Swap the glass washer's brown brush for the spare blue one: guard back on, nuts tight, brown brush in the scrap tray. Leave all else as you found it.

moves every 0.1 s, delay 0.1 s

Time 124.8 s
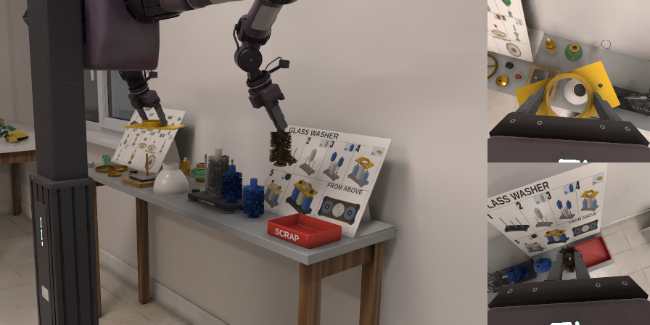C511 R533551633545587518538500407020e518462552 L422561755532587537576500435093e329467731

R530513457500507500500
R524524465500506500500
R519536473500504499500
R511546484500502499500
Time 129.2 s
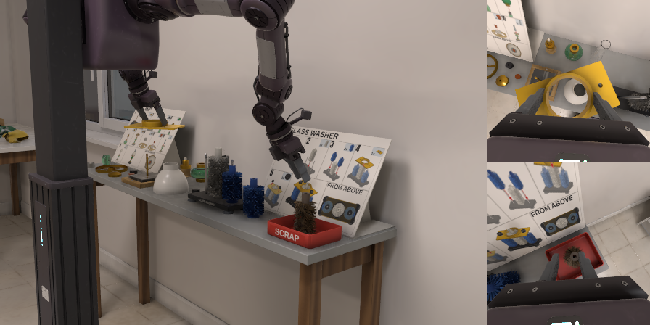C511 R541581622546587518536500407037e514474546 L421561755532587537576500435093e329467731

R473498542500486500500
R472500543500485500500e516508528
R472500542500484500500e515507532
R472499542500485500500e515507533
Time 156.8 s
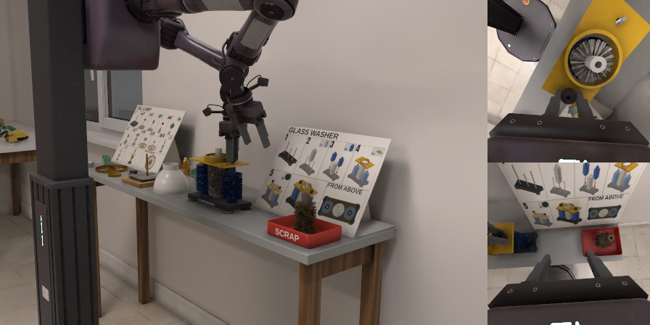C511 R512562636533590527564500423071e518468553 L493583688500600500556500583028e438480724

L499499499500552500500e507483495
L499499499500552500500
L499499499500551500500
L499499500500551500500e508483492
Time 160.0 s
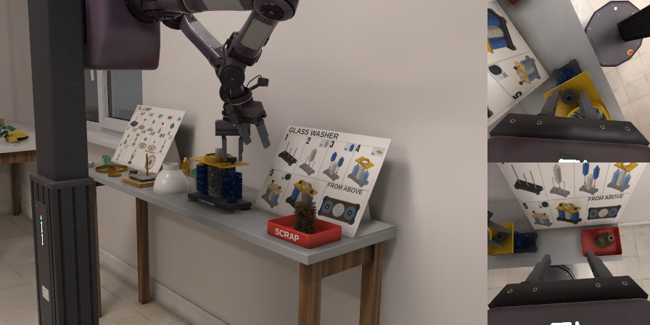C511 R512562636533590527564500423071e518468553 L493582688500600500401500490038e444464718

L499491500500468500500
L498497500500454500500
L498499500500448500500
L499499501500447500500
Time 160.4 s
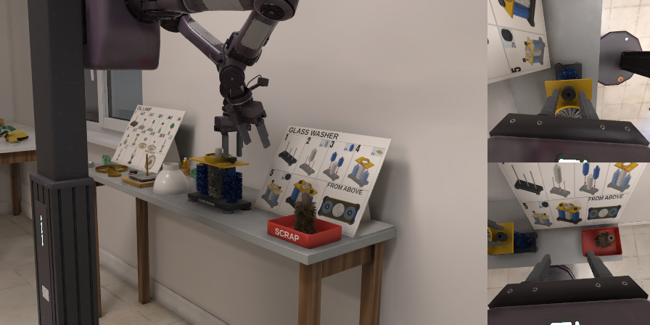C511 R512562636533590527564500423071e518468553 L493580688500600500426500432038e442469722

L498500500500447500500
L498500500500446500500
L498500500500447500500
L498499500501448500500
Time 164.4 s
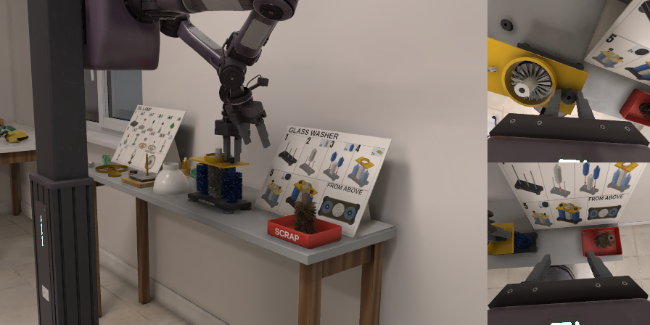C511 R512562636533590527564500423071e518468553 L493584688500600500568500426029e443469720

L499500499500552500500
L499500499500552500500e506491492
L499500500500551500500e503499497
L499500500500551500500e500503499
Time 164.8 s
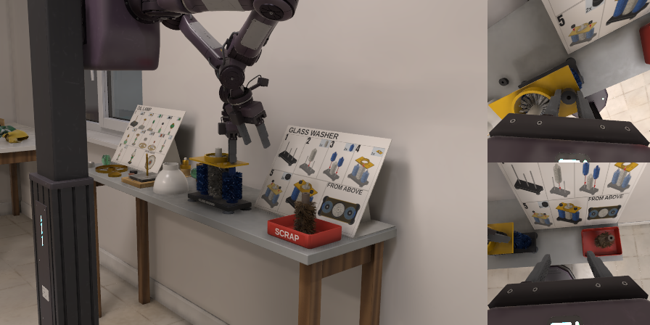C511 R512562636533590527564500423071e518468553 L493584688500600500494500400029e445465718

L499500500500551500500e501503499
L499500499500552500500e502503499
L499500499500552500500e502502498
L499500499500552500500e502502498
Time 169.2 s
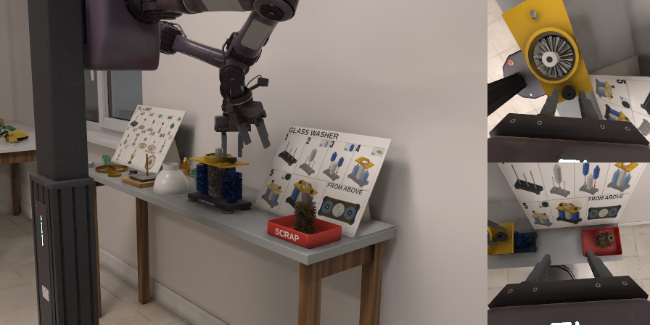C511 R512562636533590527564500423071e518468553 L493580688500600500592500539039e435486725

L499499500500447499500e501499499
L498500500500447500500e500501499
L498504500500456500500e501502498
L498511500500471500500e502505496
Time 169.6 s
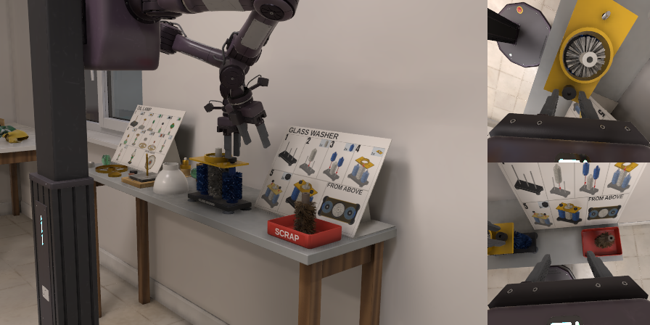C511 R512562636533590527564500423071e518468553 L493581688500600500539500592039e435486725

L499510500500485500500
L498504500500494500500
L498500500
L498500500500500500479
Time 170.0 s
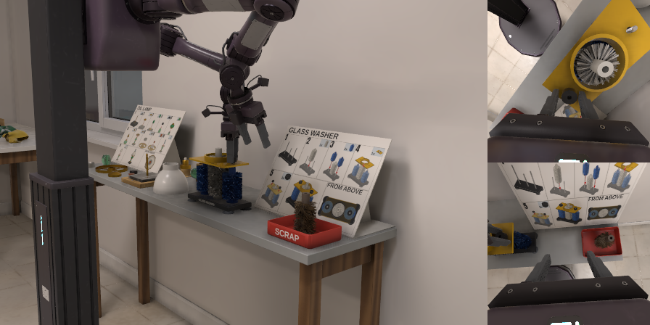C511 R512562636533590527564500423071e518469553 L493584688500600500525500597039e435487725

hold
hold
hold
hold
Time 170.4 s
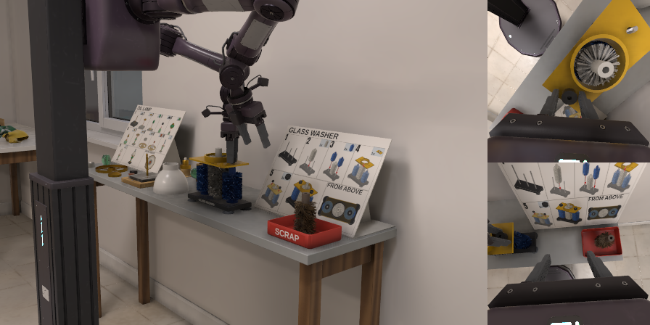C511 R512562636533590527564500423071e518469553 L493584688500600501525500597027e436487724

hold
hold
L498499499499514500500
L499499499499536500500
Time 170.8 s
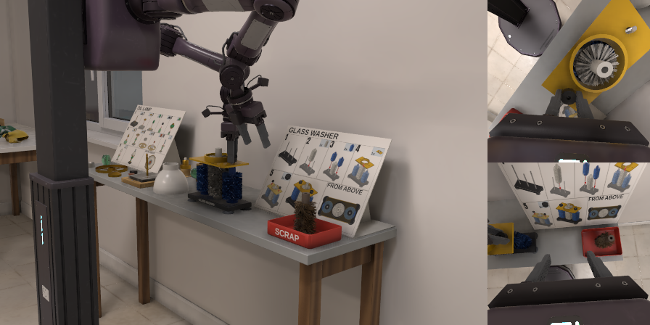C511 R512562636533590527564500423071e518469553 L493584688500600500534500594027e436487724

L499499499499549500500
L499499499499552500500e506484498
L499499499499551500500
L499499499499551500500
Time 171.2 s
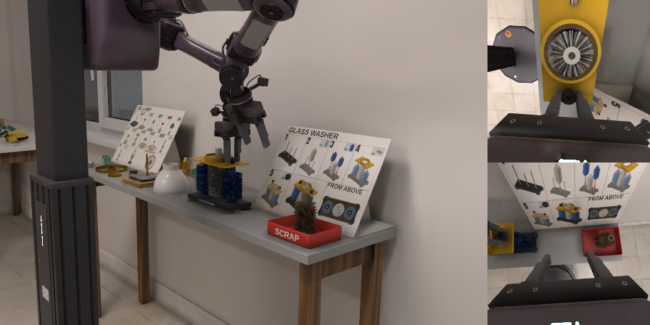C511 R512562636533590527564500423071e518468553 L493584688500600501590500544027e438481724

L499499499499552500500e508483495
L499499499500552500500
L499499499500551500500
L499499499500551500500
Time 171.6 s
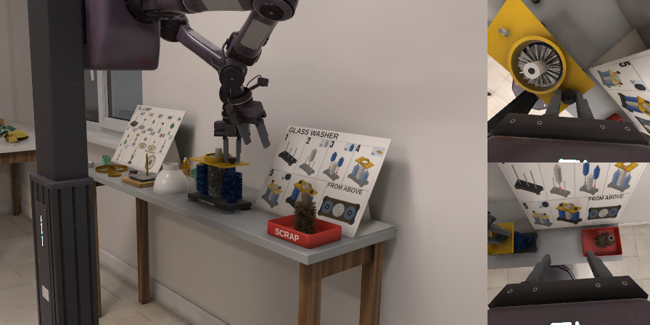C511 R512562636533590527564500423071e518468553 L493584688500600500594500466027e441473722

L499499499500552500500
L499499500500552500500e510482489
L499499500500551500500
L499499500500551500500e504493494
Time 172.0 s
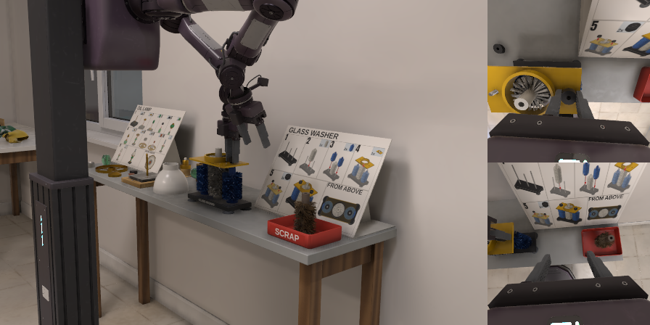C511 R512562636533590527564500423071e518468553 L493584688500600500541500409027e444466718

L499499500500552500500e501501499
L499499500500552500500e500503499
L499499499500551500500e501502498
L499499499500551500500e503500497
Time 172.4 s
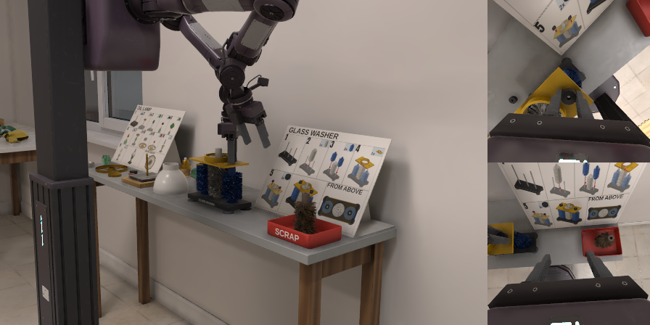C511 R512562636533590527564500423071e518469553 L493584688500600500463500407027e444465718

L499499499500552500500e502500497
L499499499500551500500e502502499
L499499499500551500500e501503499
L499499499500552500500e501503499
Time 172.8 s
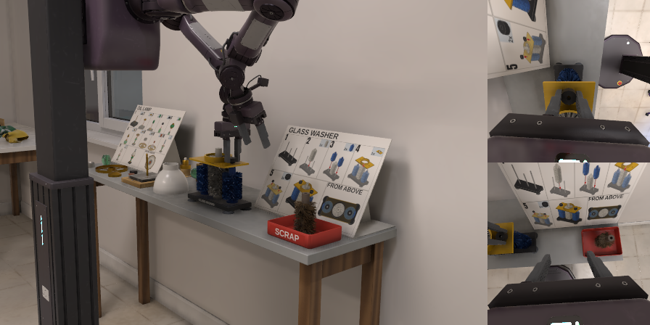C511 R512562636533590527564500423071e518468553 L493584688500600500408500461027e445465718

L499499499500538500500e499505500
L499499499500516500500
hold
hold
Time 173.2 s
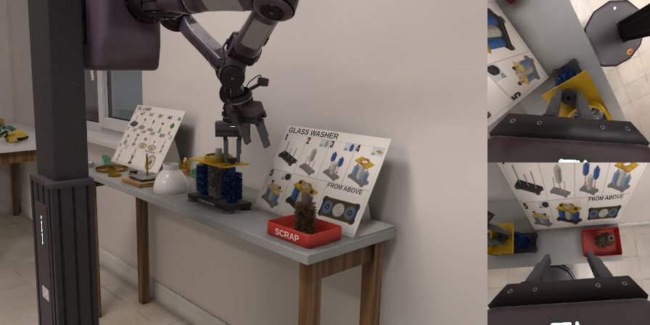C511 R512562636533590527564500423071e518468553 L493584688500600500400500495027e444466718

L499499499500500500511
hold
hold
hold
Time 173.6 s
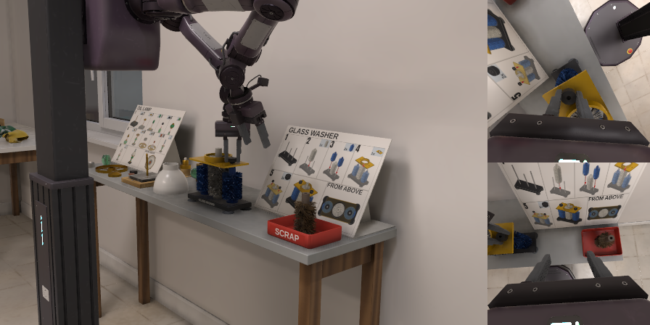C511 R512562636533590527564500423071e518468553 L493584688500600500400500496038e445466718

L499499501
hold
L498498501500498500500
L498491501500491500500
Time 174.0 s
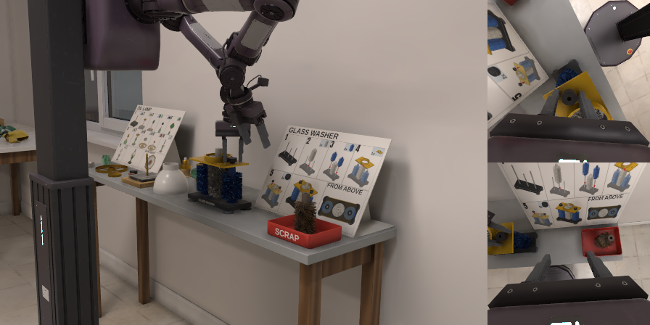C511 R512562636533590527564500423071e518468553 L493584688499600500400499494038e444466718

L499486501500481499500
L499490500500466499500
L498497500500453500500
L498499501500447501500
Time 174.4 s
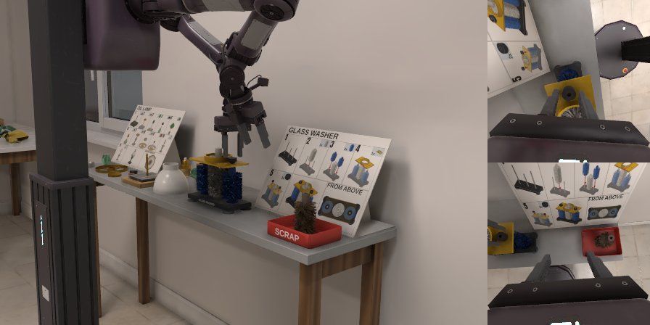C511 R512562636533590527564500423071e518468553 L493580688500600500415500447038e442468722

L498499500500447500500
L498500500500447500500
L498500500500447500500
L499499500500447500500
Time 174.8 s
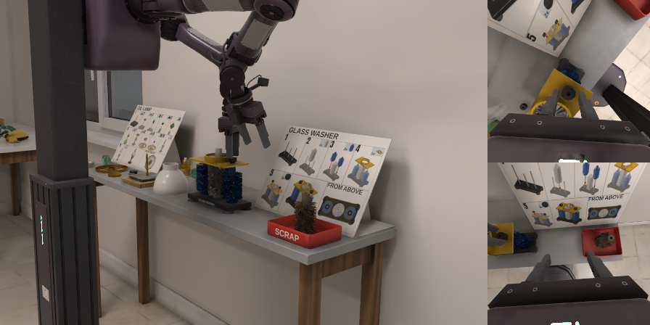C511 R512562636533590527564500423071e518468553 L493580688500600500481500402038e439476725

L499499499500447500500
L498500500501447500500
L498500500501447500500
L499499500500447500500
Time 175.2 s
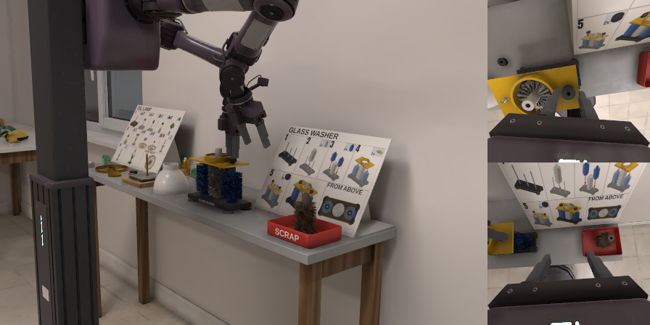C511 R512562636533590527564500423071e518468553 L493580688500600500559500420038e436484725

L499499500500447500500e497509499
L498500500500447500500e500501499
L499499500500447500500e502497499
L499499500500447500500e501500499
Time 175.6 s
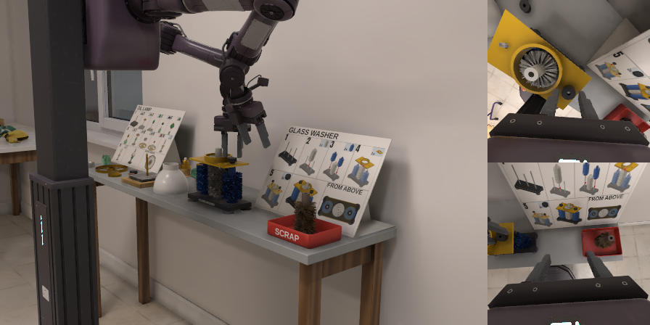C511 R512562636533590527564500423071e518468553 L493580688500600500599500489038e435485725

L499499500500447500500e501499499
L498500500500447500500
L498499500500447500500e502500498
L498500500500447500500e501499499
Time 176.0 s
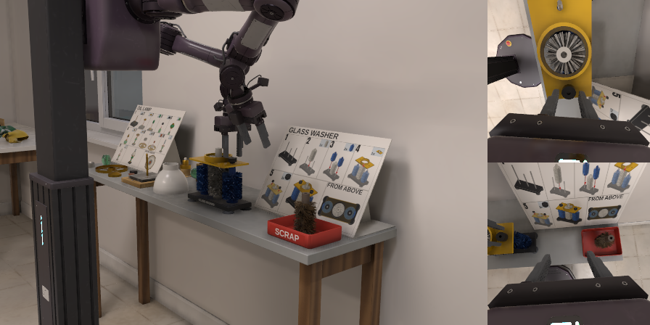C511 R512562636533590527564500423071e518468553 L493580688500600500576500565038e435486726

L499501500500450500500e502500498
L498508500500463500500
L499512500500478500500
L498508500500490500500
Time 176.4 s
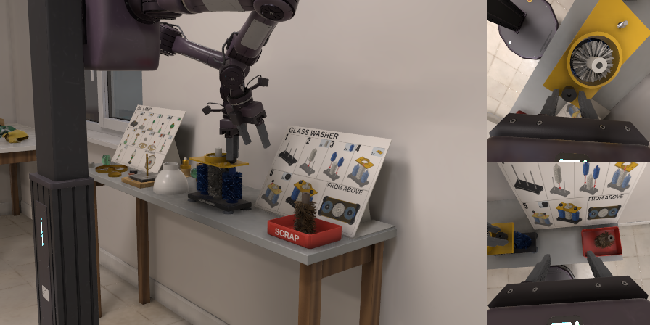C511 R512562636533590527564500423071e518468553 L493584688500600500528500596038e435488725

hold
hold
L498500500500500500480
hold
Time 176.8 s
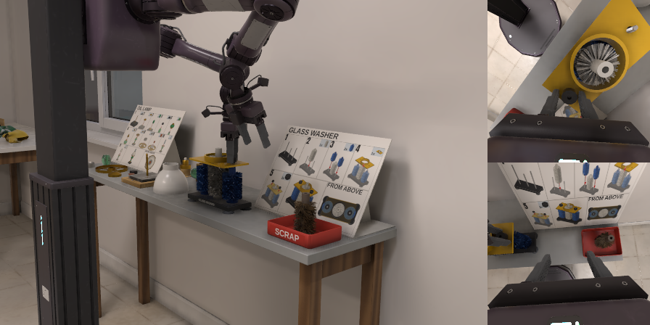C511 R512562636533590527564500423071e518468553 L493584688500600500526500597038e435489725

hold
hold
hold
hold
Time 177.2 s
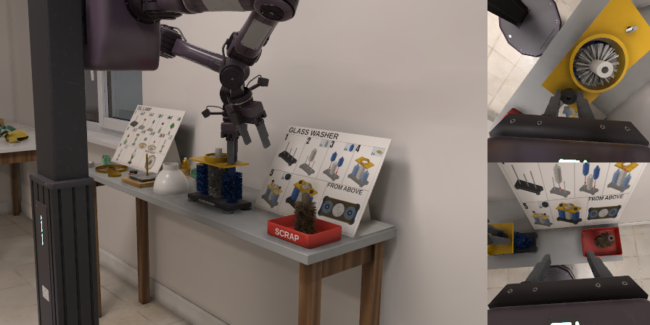C511 R512562636533590527564500423071e518468553 L493584688500600500526500597029e435489725

L498499499500505500500
L498499499500525500500
L499499499500544500500e507485498
L499499499500551500500
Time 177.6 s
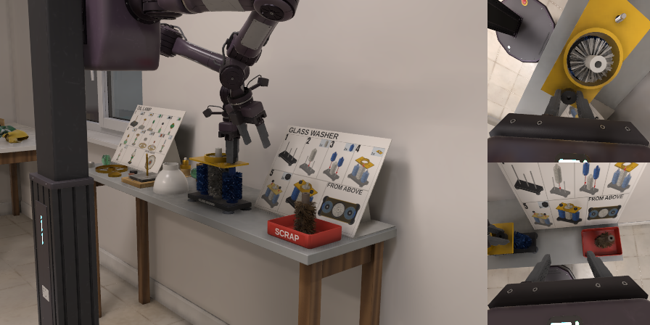C511 R512562636533590527564500423071e518468553 L493584688500600500558500581029e436486724

L499499499500551500500
L499499499500551500500
L499499499500552500500
L499499499500552500500e507483495
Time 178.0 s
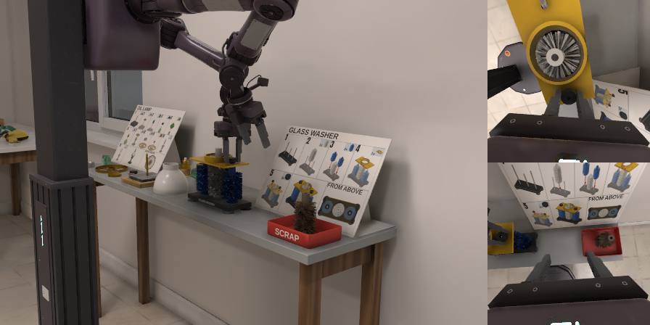C511 R512562636533590527564500423071e518468553 L493584688500600500599500516029e439479723

L499499499500552500500
L499499499500552500500
L499499499500552500500e508483492
L499499499500551500500
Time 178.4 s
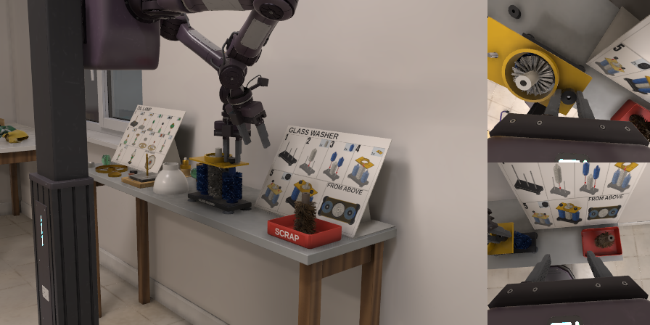C511 R512562636533590527564500423071e518468553 L493584688500600500580500440029e442472721

L499499499500551500500
L499499500500552500500
L499499500500552500500e506491493
L499499500500551500500e503498497
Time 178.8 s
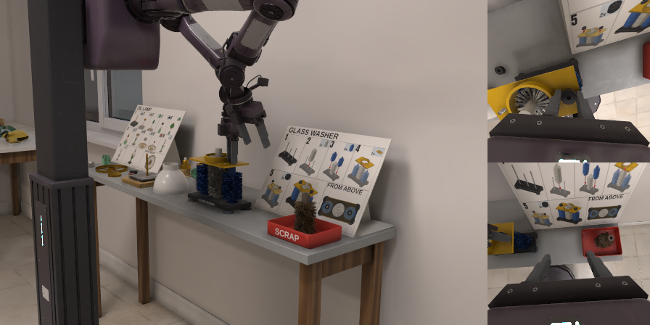C511 R512562636533590527564500423071e518468553 L493584688500600500512500401029e445466718

L499499499500551500500e502502499
L499499499500552500500e501503499
L499499499500552500500e501503499
L499499499500551500500e502501498
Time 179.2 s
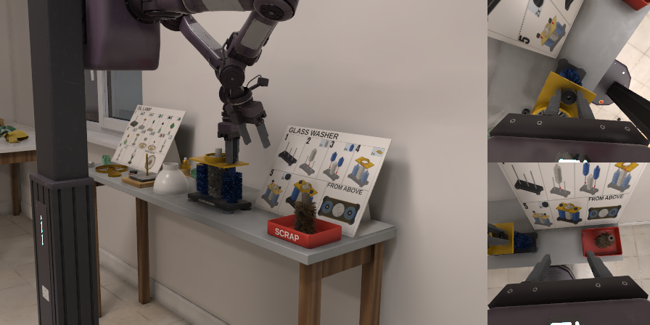C511 R512562636533590527564500423071e518468553 L493585688500600500437500422029e444466718

L499499499500551500500e502501498
L499499499500552500500e502501498
L499499499500547500500e502499496
L499499499500527500500
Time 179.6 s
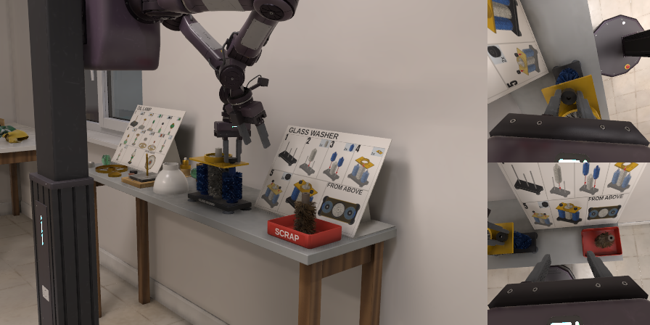C511 R512562636533590527564500423071e518468553 L493585688500600500401500487029e445465718

hold
L499499499500501500500
hold
L499499499500500500510
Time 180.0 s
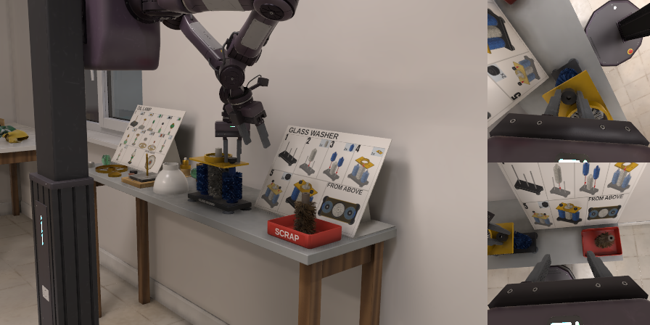C511 R512562636533590527564500423071e518468553 L493585688500600500400500495029e445465717

hold
hold
hold
hold
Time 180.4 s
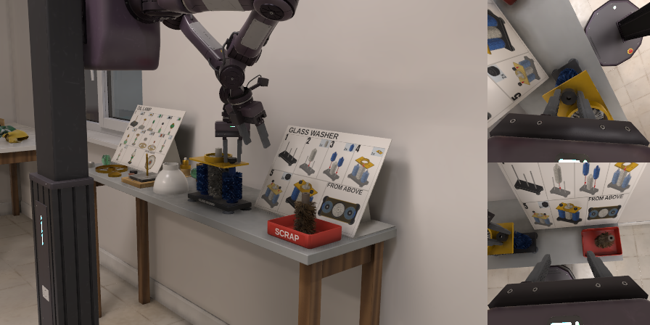C511 R512562636533590527564500423071e518468553 L493585688500600500400500496039e445465717

L499499501
L499497501500497500500
L499490501500491500500
L498485501500481500500
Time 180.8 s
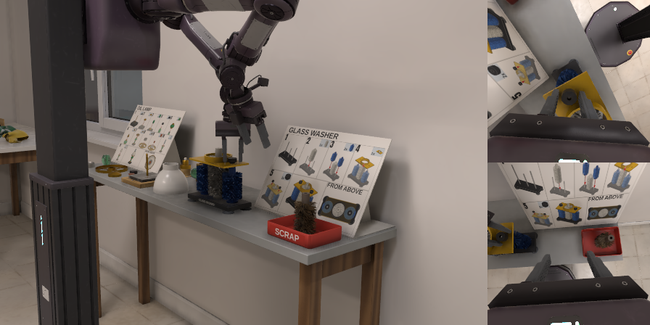C511 R512562636533590527564500423071e518468553 L494583688500600500401500489039e445464718

L498490500500466500500
L498497500500453500500
L498500501501448500500
L499500501501447500500
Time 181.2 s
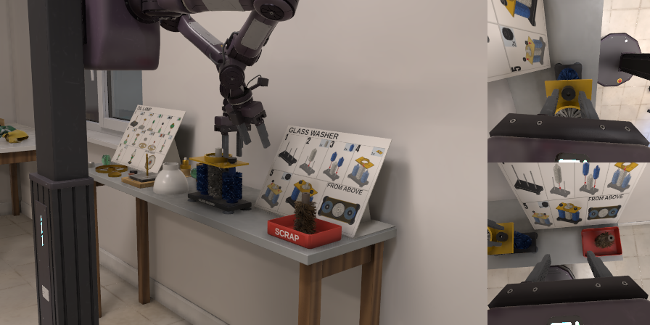C511 R512562636533590527564500423071e518468553 L493580688500600500428500431039e442469722

L499499500500447500500
L498499500500447500500
L498500500500447500500
L498500500500447500500
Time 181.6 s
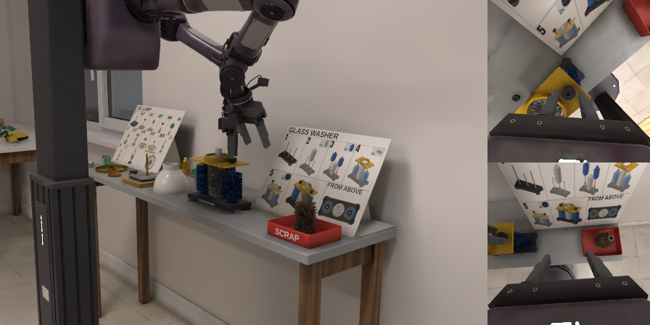C511 R512562636533590527564500423071e518468553 L493580688500600500502500400039e439477724

L498499500500447500500
L498499500501447500500
L499500500501447500500
L499500500500447499500
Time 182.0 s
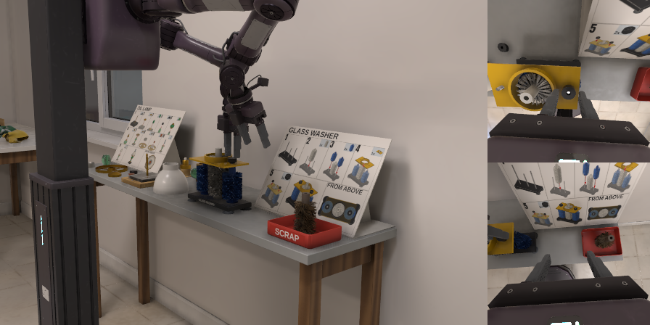C511 R512562636533590527564500423071e518468553 L493580688500600500575500433039e436484725

L498499500500447499500e499505500
L498499500500447500500e502501498
L499499499500447500500e503499497
L498500500500447500500
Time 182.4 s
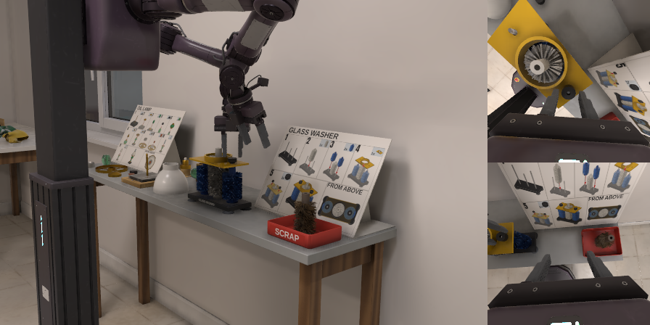C511 R512562636533590527564500423071e518468553 L493580688500600500600500510039e435485726

L499499500500447500500e501499499
L498499500500447500500e502497499
L499499500500447500500e502499498
L498502500500450500500e501501498
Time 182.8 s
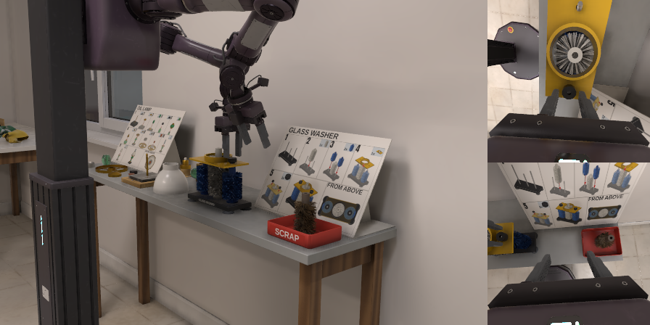C511 R512562636533590527564500423071e518468553 L493580688500600500561500579039e435486725

L498508500500463500500e502502497
L499513500500478500500e501505496
L499509501500490500500
hold
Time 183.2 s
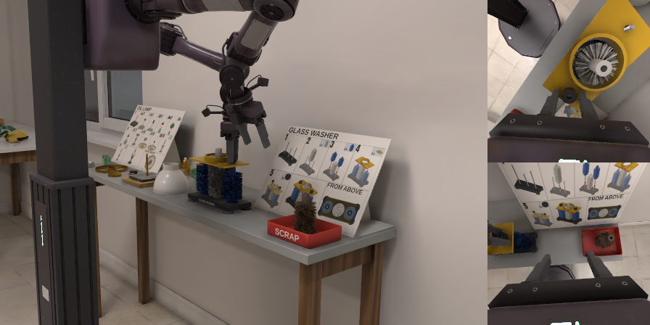C511 R512562636533590527564500423071e518468553 L493584688500600500526500597039e436487724

hold
L498499500500501500479
hold
hold
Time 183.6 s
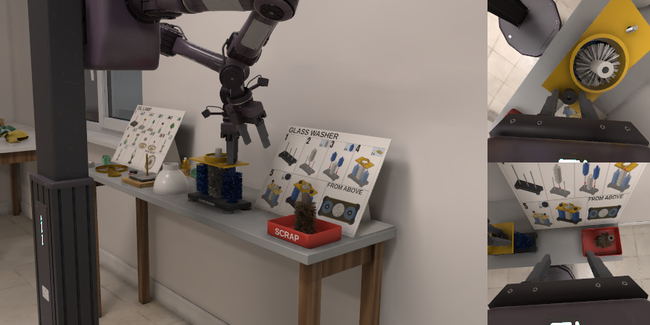C511 R512562636533590527564500423071e518468553 L493585688499600500526500597039e436487724

hold
hold
hold
L499499499500505499500
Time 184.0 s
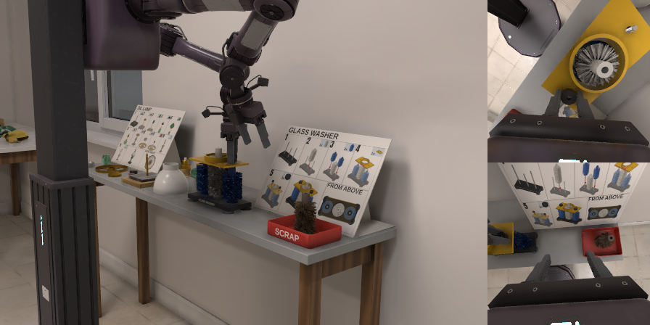C511 R512562636533590527564500423071e518468553 L493585688499600500526500597028e436487724

L499499499500524499500
L499499499500543500500
L499499499500550500500
L499499499500551500500e507484497
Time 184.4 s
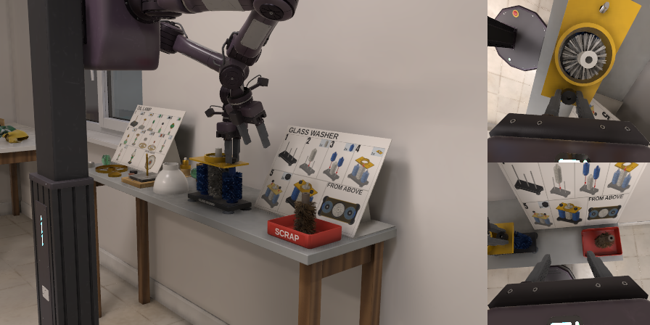C511 R512562636533590527564500423071e518468553 L493585688500600500573500569028e437484724

L499499499500552500500
L499499499500552500500
L499499499499551500500e509483494
L499499499500552500500
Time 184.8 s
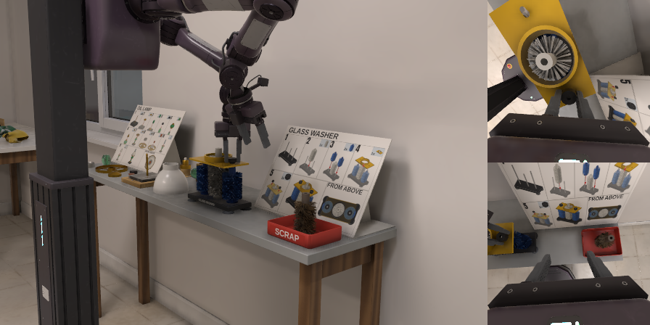C511 R512562636533590527564500423071e518468553 L493585688500600500600500496028e440476723

L499499499500552500500
L499499499500551500500
L499499499500552500500
L499499499500552500500e509484489
